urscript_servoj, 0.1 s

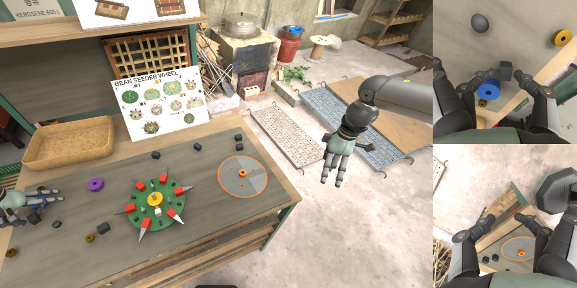R joints 97 52 -114 80 -72 8 -46, 569 -415 144, 0 0 -100, -96 29 0, 33, tips 0 -26 145, 23 102 129, 0 25 146, -23 101 131. L joints 85 80 -117 72 -60 8 43, 396 659 51, 0 1 -100, -75 66 1, 33, tips 0 26 145, 23 -102 129, 0 -25 147, -23 -103 129. Torso joints 835. Base. Head 0 48. Camera 134 2 730, 67 0 -75, 0 -100 0
servoj([1.6902, 0.9146, -1.9892, 1.3881, -1.2627, 0.1314, -0.8029]) # right
rq_move(188) # right
set_thumb([0.000, -0.026, 0.145]) # right
set_index([0.023, 0.102, 0.129]) # right
set_middle([0.000, 0.025, 0.146]) # right
set_ring([-0.023, 0.101, 0.131]) # right
servoj([1.4869, 1.3941, -2.0343, 1.2628, -1.0388, 0.1351, 0.7577]) # left
rq_move(188) # left
set_thumb([0.000, 0.026, 0.145]) # left
set_index([0.023, -0.102, 0.129]) # left
set_middle([0.000, -0.025, 0.147]) # left
set_ring([-0.023, -0.103, 0.129]) # left
set_torso([0.835])
set_base([0.000, 0.000, 0.0000])
set_head([0.0012, 0.8374])

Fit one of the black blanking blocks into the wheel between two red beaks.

servoj([1.6904, 0.9151, -1.9892, 1.3890, -1.2627, 0.1311, -0.8027]) # right
rq_move(187) # right
set_thumb([0.000, -0.027, 0.145]) # right
set_middle([0.000, 0.024, 0.146]) # right
set_ring([-0.023, 0.104, 0.128]) # right
servoj([1.4631, 1.3838, -2.0379, 1.2529, -1.0104, 0.1423, 0.7625]) # left
rq_move(208) # left
set_thumb([0.000, 0.021, 0.145]) # left
set_index([0.023, -0.102, 0.130]) # left
set_middle([0.000, -0.020, 0.147]) # left
set_base([0.000, 0.000, -0.0002])
